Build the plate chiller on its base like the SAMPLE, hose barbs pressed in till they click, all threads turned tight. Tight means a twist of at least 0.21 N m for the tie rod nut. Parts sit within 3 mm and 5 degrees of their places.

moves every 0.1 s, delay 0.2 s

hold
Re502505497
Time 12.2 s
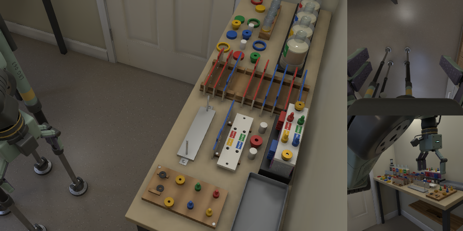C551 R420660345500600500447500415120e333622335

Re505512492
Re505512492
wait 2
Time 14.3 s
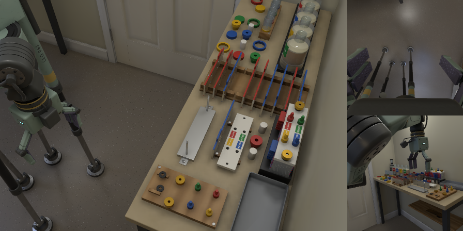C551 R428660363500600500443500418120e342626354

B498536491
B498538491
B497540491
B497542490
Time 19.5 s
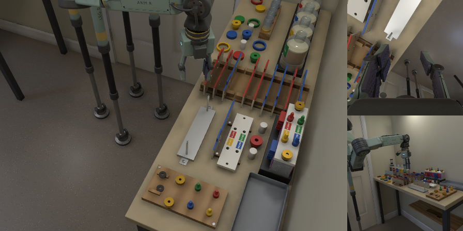C551 R514674428500600501401500485053e431624461

R523518461499519499500e531509487
R523518461499519500500e535509488
R523519463499518500500e535512489
R521520466499517500500e533514491
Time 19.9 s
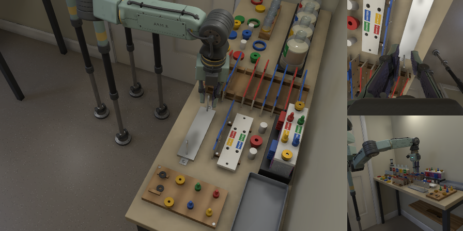C551 R523681411500600501401500515020e445628454

R515520475498513500500
R508518488498507499500
R503511495499503499500
hold
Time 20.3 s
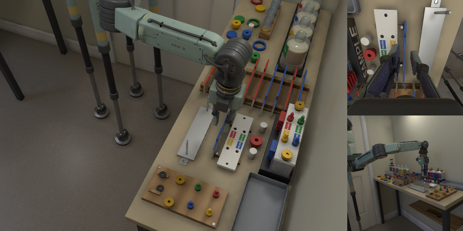C551 R532690397499600501407499538020e459633450

hold
hold
hold
R496500501
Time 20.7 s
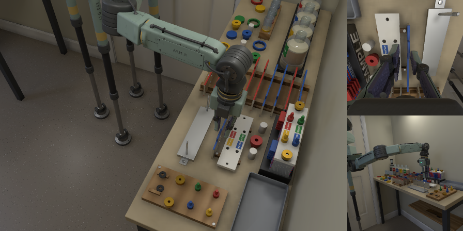C551 R532693396500600500408500540020e459635449

R493500502500499500500
R494500501
hold
hold
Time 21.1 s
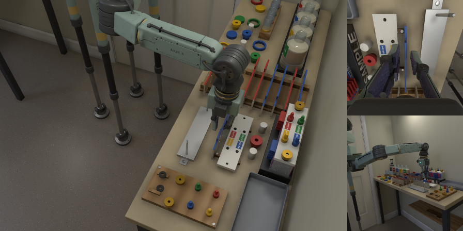C551 R530693397500600500408500540020e457635450

R500507500
R500513500
R501517500
R501517501e499505499
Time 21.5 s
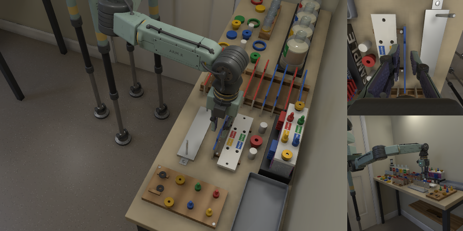C551 R530695397500600500408500539020e457636450

R500516501
R500512500
R500507500
hold
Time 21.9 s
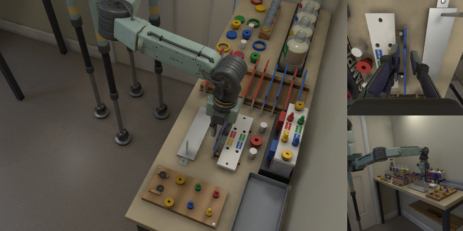C551 R530702397500600500408500539020e457638449

hold
R500500500500500500480
hold
hold
hold
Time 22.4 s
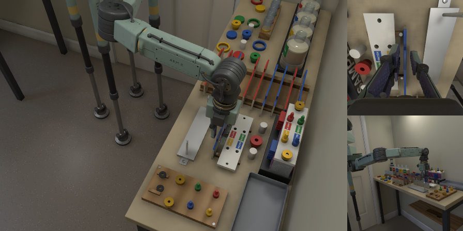C551 R530703397500600500408500539018e456639449

hold
hold
hold
hold
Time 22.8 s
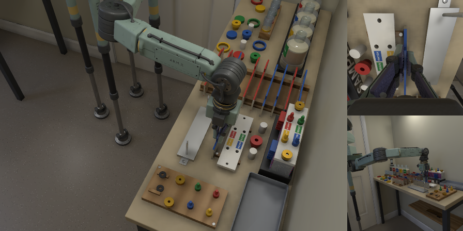C551 R530703397500600500408500539005e456639449

R500498500
R500490500
R500481500499500499500
R499480500497500494500
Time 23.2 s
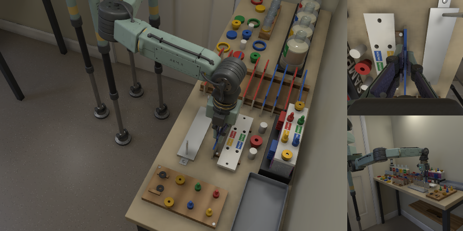C551 R530702397500600500408500539004e456639449

R498485500495500488500
R494490500493500481500e452502509
R491493500491500476500e440510514
R486493500490500474500e433521520
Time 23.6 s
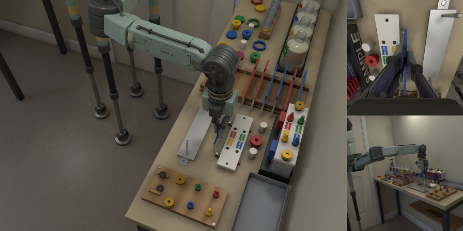C551 R530695397512599494409514539004e450637450

R483494500489500473500e433532525
R480495501489500472500e435542531
R477496502489500472500e441550536
R474497503489500472500e450560540
